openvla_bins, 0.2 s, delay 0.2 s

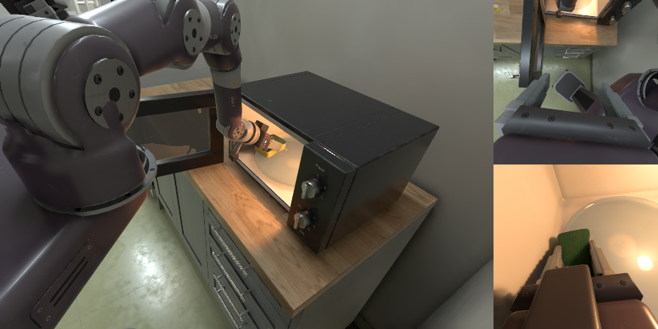R 84 -74 889, 57 14 81, 68 47 -56, 51. L -291 -193 463, 39 73 56, 37 44 -82, 94. Camera 544, 5 -79 -61

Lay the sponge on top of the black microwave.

138 135 120 128 132 130 135 128 128 128 128 128 128 255
